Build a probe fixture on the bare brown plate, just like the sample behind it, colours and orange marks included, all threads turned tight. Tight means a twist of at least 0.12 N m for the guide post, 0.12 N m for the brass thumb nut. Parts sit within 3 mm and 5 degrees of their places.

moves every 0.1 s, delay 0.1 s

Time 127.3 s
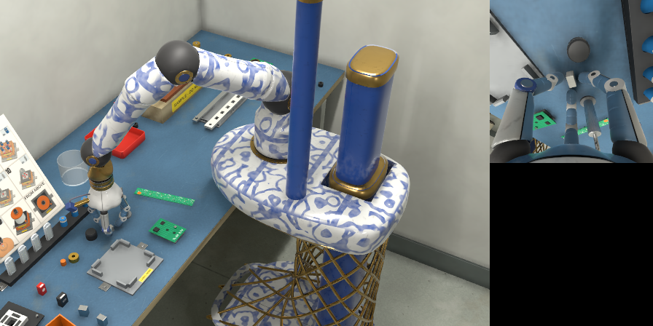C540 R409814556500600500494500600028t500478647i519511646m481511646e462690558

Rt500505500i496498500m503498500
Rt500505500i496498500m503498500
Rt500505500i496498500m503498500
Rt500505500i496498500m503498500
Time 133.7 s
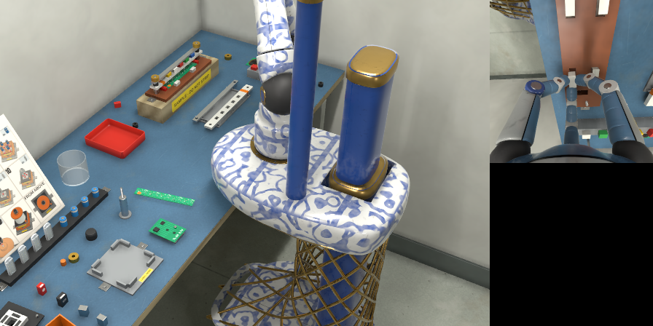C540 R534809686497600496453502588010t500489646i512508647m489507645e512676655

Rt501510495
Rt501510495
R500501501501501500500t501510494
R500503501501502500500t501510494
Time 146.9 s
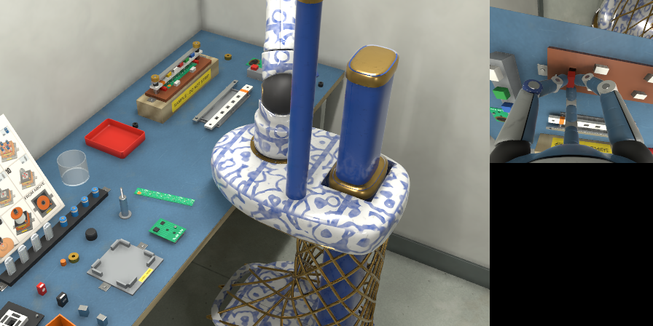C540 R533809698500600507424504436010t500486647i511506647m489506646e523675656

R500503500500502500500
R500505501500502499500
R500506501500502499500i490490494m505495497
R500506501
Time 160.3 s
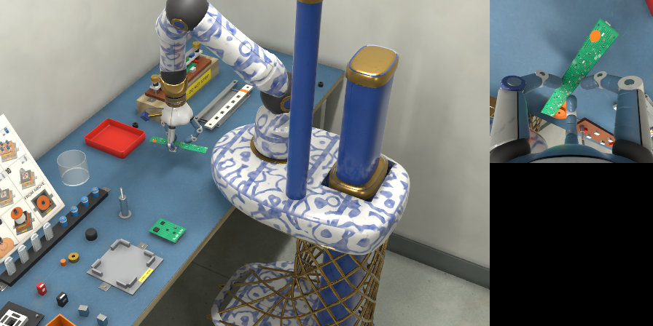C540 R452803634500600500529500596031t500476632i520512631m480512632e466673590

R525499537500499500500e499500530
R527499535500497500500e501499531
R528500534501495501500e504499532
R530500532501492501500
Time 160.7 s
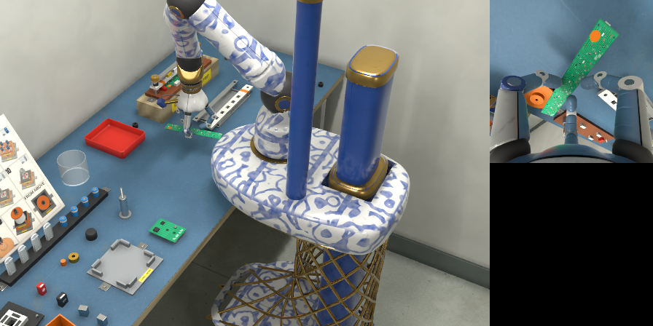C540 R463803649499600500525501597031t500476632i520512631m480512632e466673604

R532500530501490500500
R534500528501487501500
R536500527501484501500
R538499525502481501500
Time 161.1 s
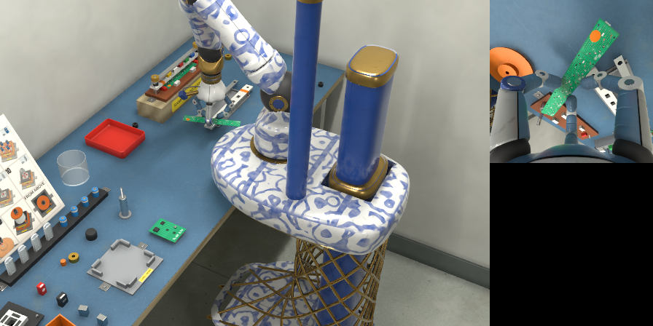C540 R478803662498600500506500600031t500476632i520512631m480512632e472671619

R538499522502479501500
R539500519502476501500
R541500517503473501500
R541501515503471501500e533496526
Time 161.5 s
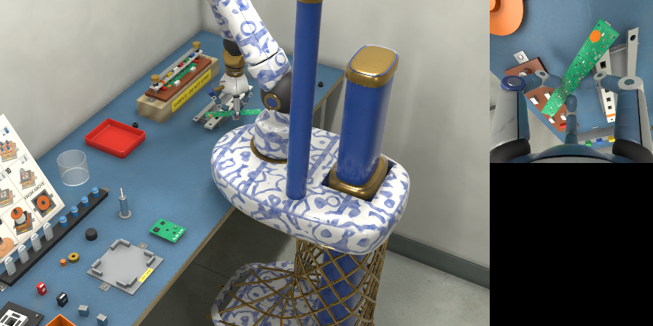C540 R494803671495600503471496596031t500476632i520512631m480512632e485669632

R542502513503469501500e534498525
R541507512504467501500e538501527
R539511509504467501500e540503527
R534514507504470501500e539507526
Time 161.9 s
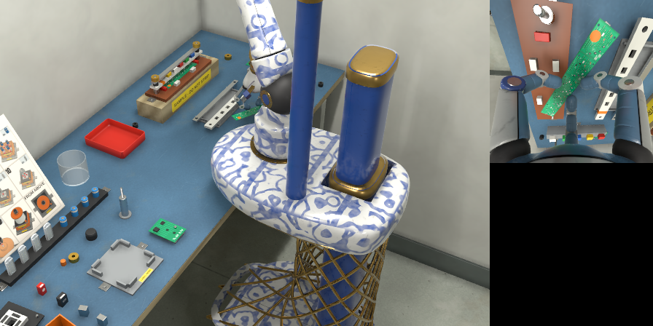C540 R509805676492600504436492576031t500476632i520512631m480512632e496668641

R528515505504475501500
R520513503503482500500
R512508502502488500500
R505504501501494500500
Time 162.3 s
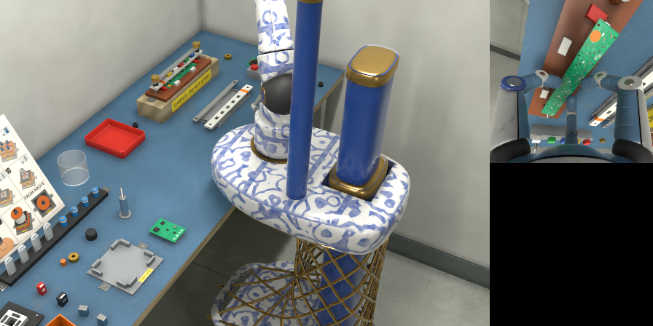C540 R520811678490599506415488551031t500476632i520512631m480512632e511671650

R502501500500498500500
hold
hold
R500502500501500500500
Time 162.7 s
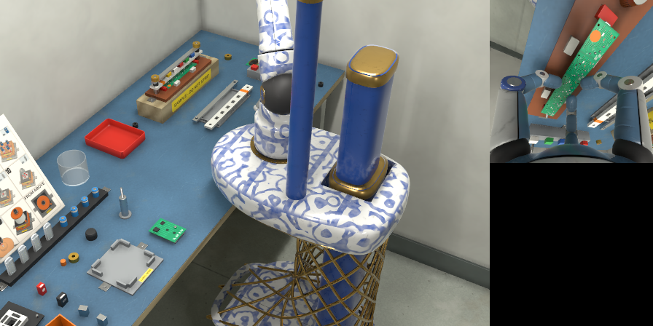C540 R521811678490599506413488548031t500476632i520512631m480512632e513672652

R500504500502500500500
R500505500502500500500
R499506500
R499506500501499500500
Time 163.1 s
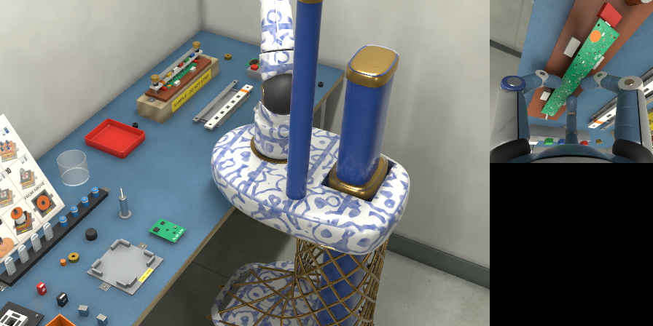C540 R521814678490599508413487548031t500476632i520512631m480512632e517673653

R500505500
R501504499
R500503500
hold
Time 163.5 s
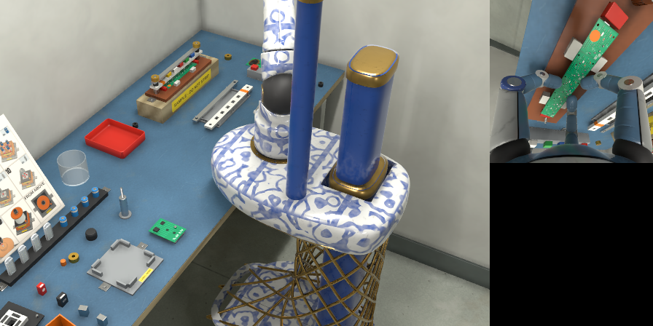C540 R521815678490599509413487547031t500476632i520512632m481512631e520674654

R500501500
hold
hold
hold
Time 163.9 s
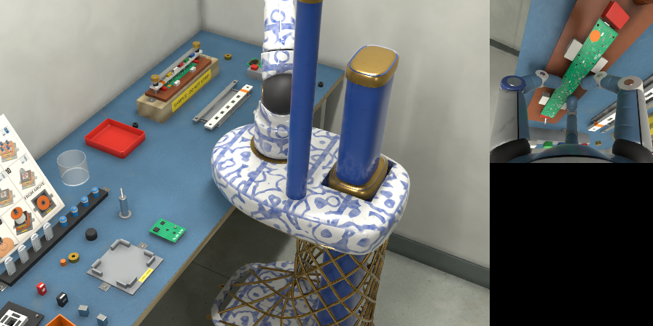C540 R521815678490599509413487547031t500476632i520512632m481512631e520674655

hold
R500499500
R500497500
R500495500
R500494499
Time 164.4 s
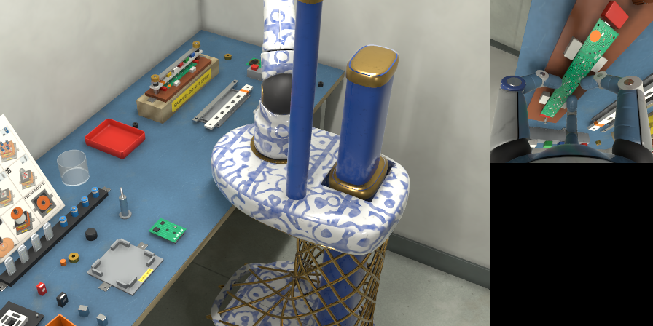C540 R521815678490599509413487547031t500476632i519512631m481512631e519673654

R500495499
R500496500
hold
hold
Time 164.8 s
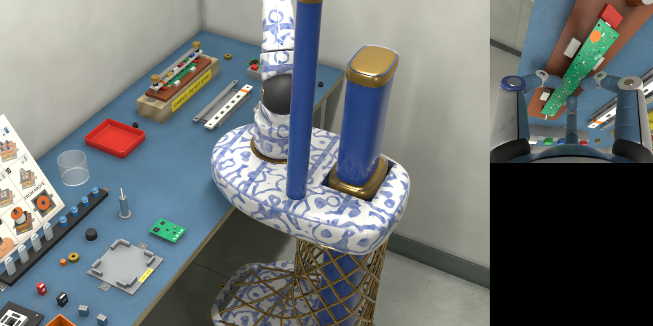C540 R521813678490599509413487547031t500476632i519512631m481512632e518672652

hold
R500500500499500500500
R500502500
R499503500
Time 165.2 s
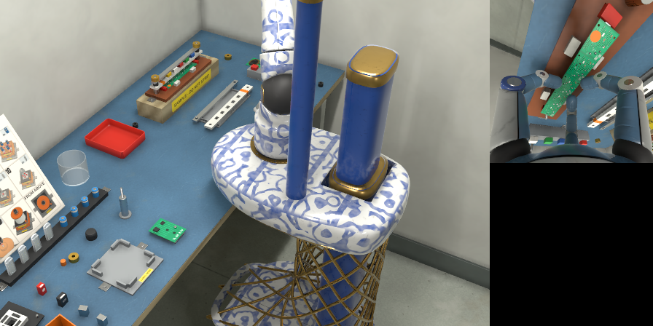C540 R521813678490599508413487547031t500476632i519512631m481512632e517673653

R500504500
R500505500
R500505500
R500503500
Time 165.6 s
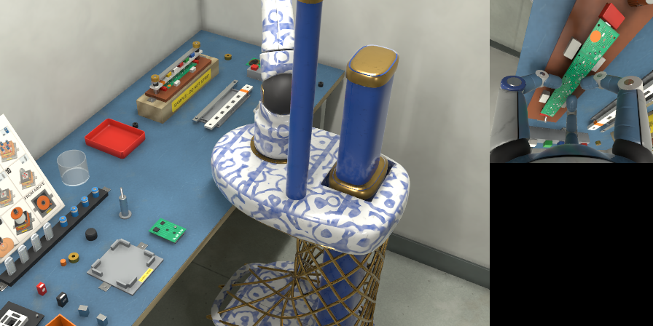C540 R521815678490599508413487547031t500476632i519512631m481512632e518674654

R500502500
hold
hold
hold
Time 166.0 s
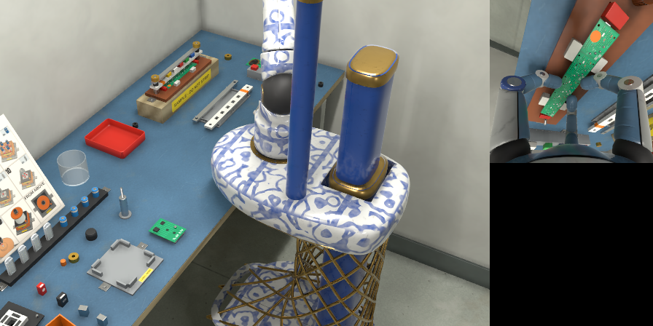C540 R521816678490599508413487547031t500476632i519512631m481512632e519675655

R500500500
R500501500
hold
Rm502498499
Rt500501500i500499500m500499500
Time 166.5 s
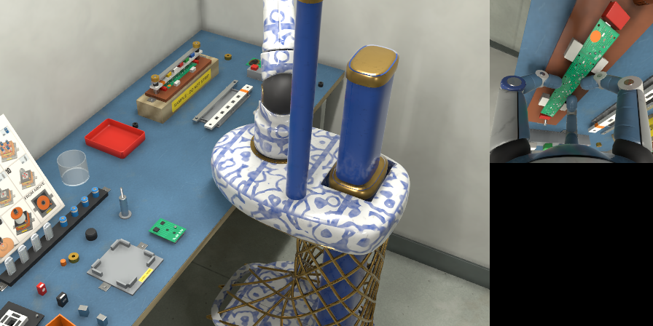C540 R521816678490599508413487547031t500476632i519512631m481512632e520675655

Rt500497500i504501501m496502501
Rt500494501i507503501m493503501
Rt500493501m492504501
Rm495502501
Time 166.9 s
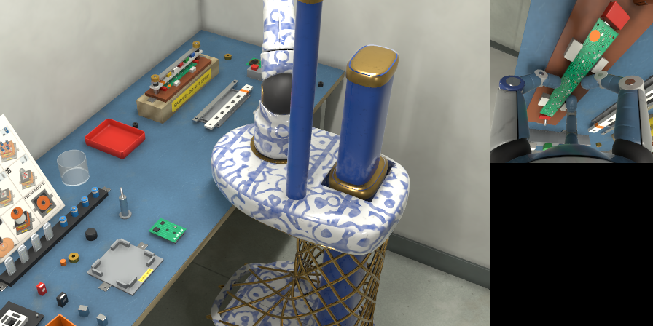C540 R521816678490599508413487547039t500472633i523514632m477514632e519675655

Rt500498500m498501500
Rt500500499
hold
Rt500501500
R499500500
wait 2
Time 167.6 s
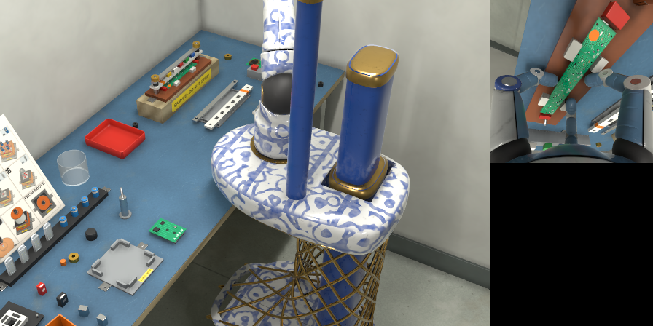C540 R521816678490599508413487547045t500470633i526515632m474515633e519675655

hold
R500495501
R500489501
R500482500
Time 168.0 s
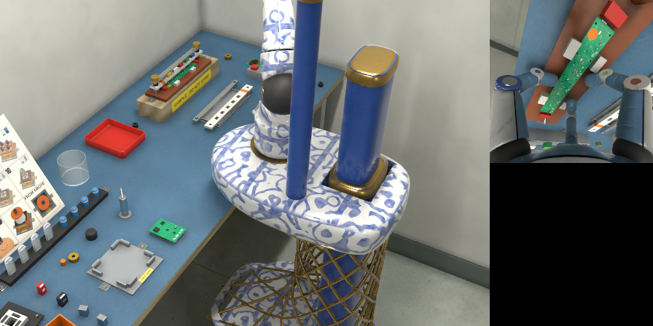C540 R521814678489599508413487547045t500470633i526515632m474515633e518673653

R500479499
R500481499
R500486500
R500493500
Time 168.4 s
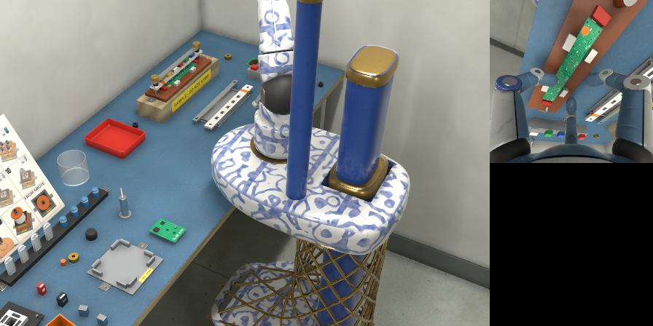C540 R521806678489599508413487547045t500470633i526515632m474515633e513668647

hold
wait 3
Rt500498502i502501502m498501502
Rt500487509i511506510m489506510
Rt500474514i528516515m473516515
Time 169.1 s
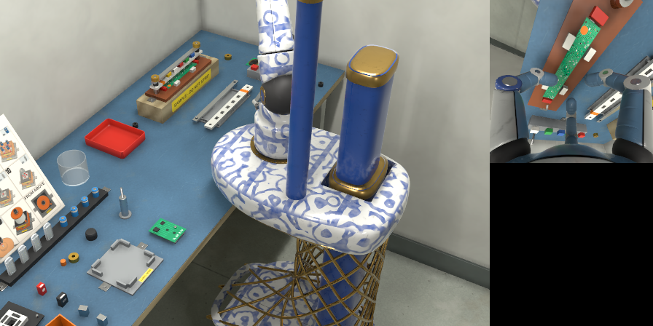C540 R521806678490599508413487547051t500466636i529517635m471517636e512668646

Rt500456512i536521513m464521513
Rt500464506i533519505m467519505
Rt500476500i521512499m479512499
Rt500489498i509505498
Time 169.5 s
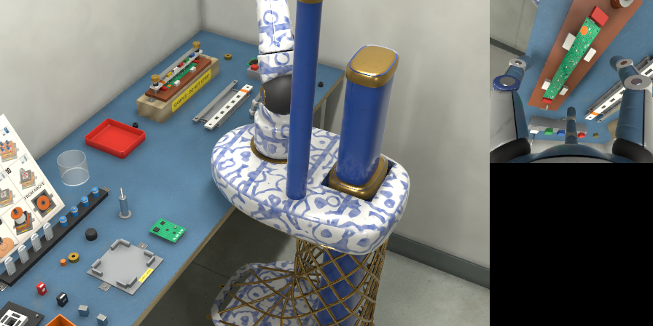C540 R521806678490599508413487547135t500425648i566538648m434538648e512668646

hold
Rt500498499
R501498502500499500500t500510500i495497500m504497500
R503496506500496499500t500513500i490494500m509495500
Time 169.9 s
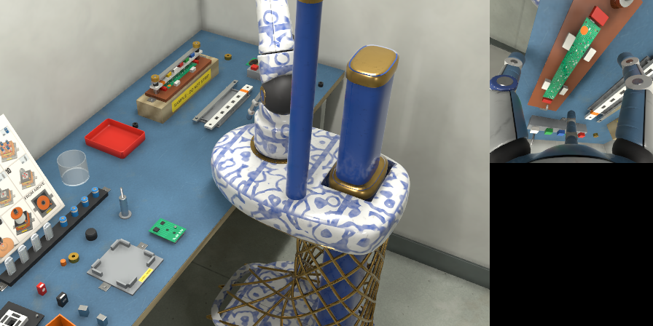C540 R521805678490599508413487547142t500420647i570540647m430540647e512668646

R505493510500492499500t500512500i490494500m510495500
R507490515500489499500t500508499i491495499m509495499
R509488517501488498500t500505500i491495500m509495500
R510487518501488498500t500504500i490494500m509494500
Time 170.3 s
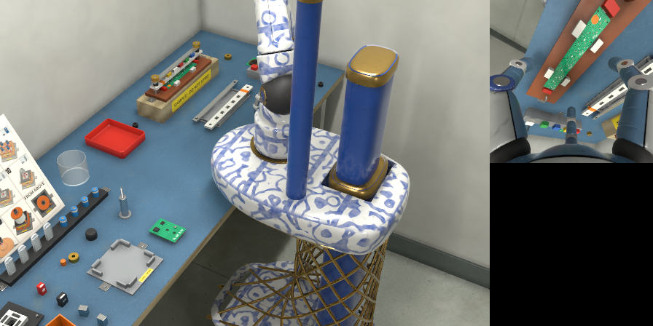C540 R524801684490599507406489534116t500434647i557533647m443533647e511668646

R510487518501487498500t500505500i490494500m510494500
R510488518500487498500t500506500i490494500m509494500
R510489519500487498500t500507500i490494500m509495500
R509490519501487498500t500508500i490494500m510494500
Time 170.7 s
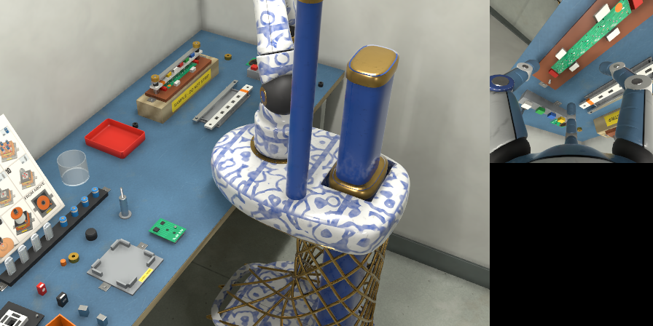C540 R528796692492600505402491515094t500441647i545526647m453527647e511668646

R510492520501486498500t500508500i490494500m510495500e500505506
R511495521500485498500t500508500i490494500m510494500e501507509
R511498521500485498500t500508500i489494500m511494500e503508511
R511499521501485499500t500509500i489494500m511494500e505509512
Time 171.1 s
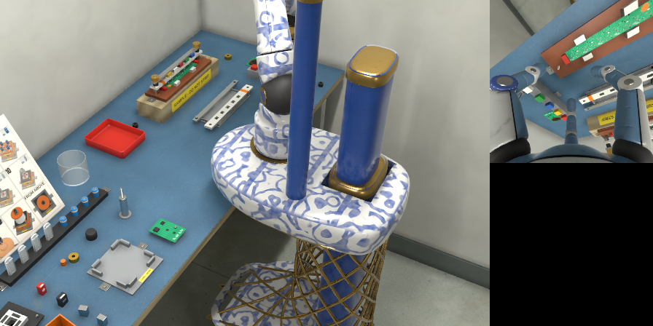C540 R532794700494600504400494494070t500451647i533519647m465520647e511671650

R511499521501485499500t500512500i489494500m511494500
R511500521501485498500t500512500i489494500m511493500
R511500521501485498500t500512500i495497500m507496500
R511500521500485499500t500513500i495497500m505497500
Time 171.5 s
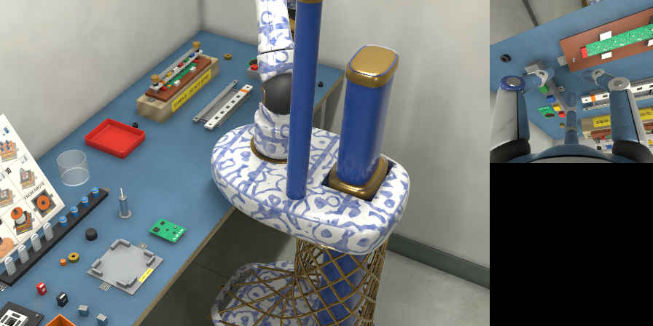C540 R537794709495600503404496471042t500465647i522513647m477513647e514675655

R511500521500485499500t500513500m504498500
R512500521501485498500t500502499i495497498m505497498
R511500521501485498500t500503498i493496497m508496497
R511500521500485499500t500501500i499500500m501499500
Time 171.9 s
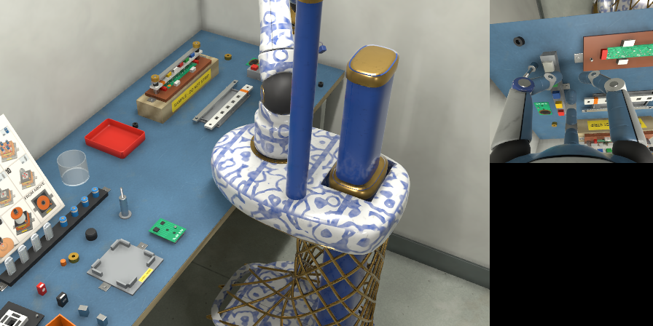C540 R541794718497600502413498451028t500473646i517510645m483510646e517680660

R511500521500485499500t500506499i497498499m503498499
R511500521500485499500t500505499m502499499
R511500521500485498500t500501501i503501501m497502501
R511500521500485498500t500500501
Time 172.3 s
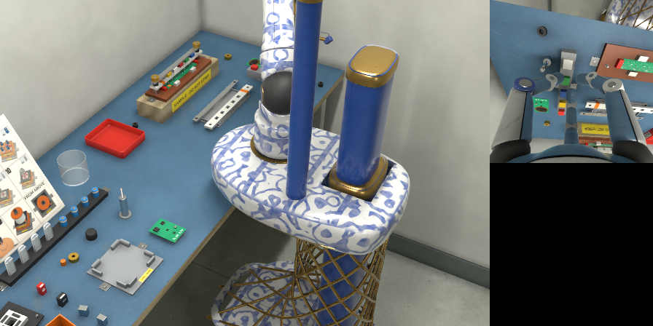C540 R546794728498600500426499432022t500479645i515509645m485509645e521686665

R510501520500486499500
R511503519500486499500e518514509
R509504517501488499500i501501500e519512507
R507504512501492500500e514510505
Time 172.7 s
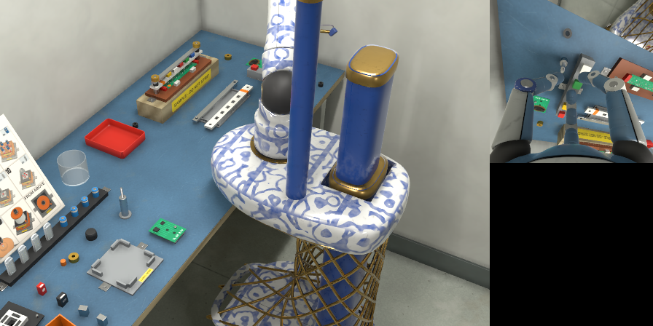C540 R550795736500600499441500419028t500478646i519510646m481511647e528692669

R504503507500495500500e508507503
hold
hold
hold
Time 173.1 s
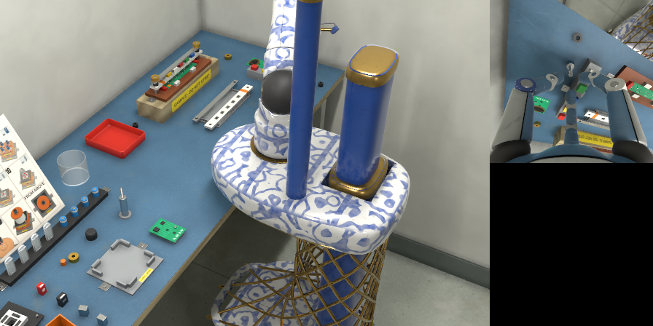C540 R551796737500600499445500416028t500478646i519511646m481511647e530694670

R500505501
R500510502e505506502
R500516502e509508502
R500519501501500500500e510509503
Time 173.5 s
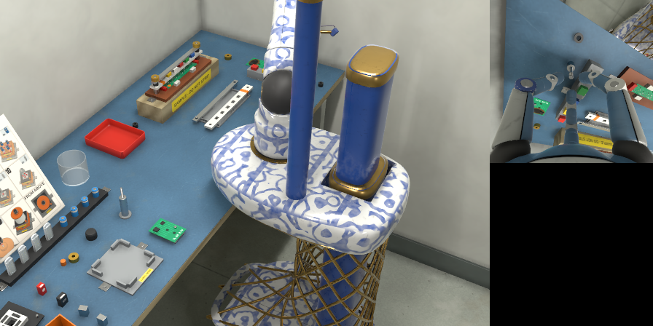C540 R551800738500600499445499416028t500478646i519511646m481511647e532696671

R500522500e509510504
R499523500e507511505
R500521500
R500520500
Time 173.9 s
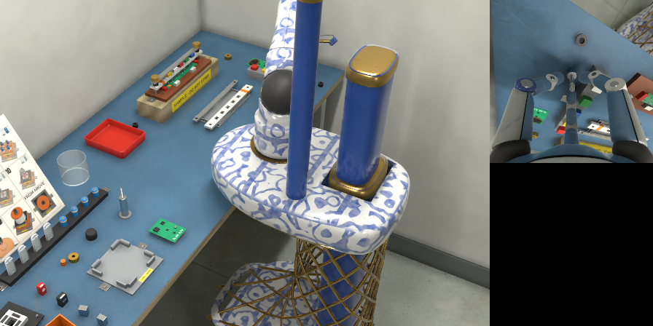C540 R551809738500600500445500416028t500478646i519511646m481511647e535701673

R500515500
R500509500
R500504500
hold
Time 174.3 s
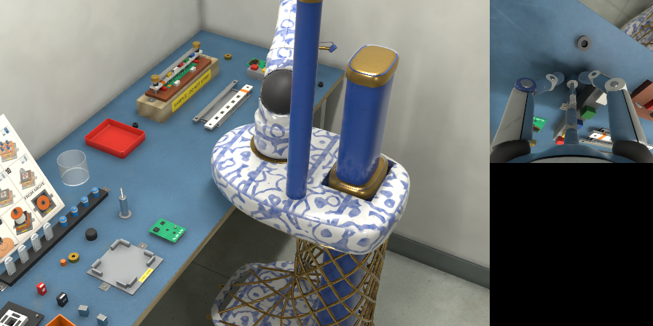C540 R551814738500600500445500416028t500478646i519511646m481511647e535704674

hold
Rt500503500i498499500m503498500
Rt500505500i496498500m505497500
hold
Rt500505500i496498500m505497500
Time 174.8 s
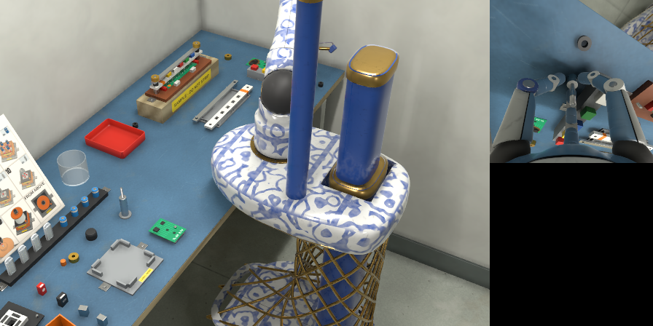C540 R551814738500600500445500416022t500481647i517510646m484510647e535704674

Rt500505500i496498500m505497500
Rt500505500i496498500m505497500
Rt500505500i500499500m501499499
Rt500503499i496498498m505497497
